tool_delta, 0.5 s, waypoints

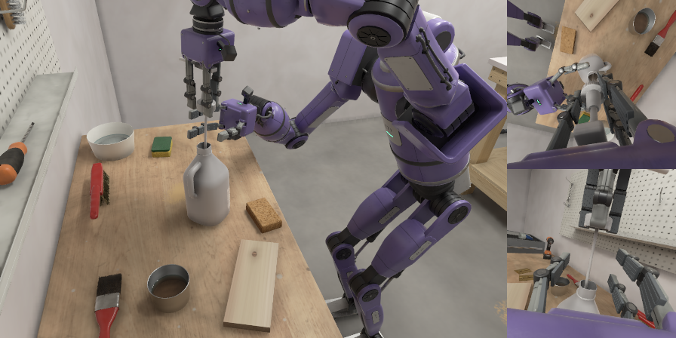R -110 457 811, -53 -17 -83, -84 -5 54, 83. L -105 374 801, -8 100 2, -63 -3 -78, 35. Camera 732, 1 58 81, 100 -1 0

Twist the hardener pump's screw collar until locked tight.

R449502475505468506540 L498501540500499500488
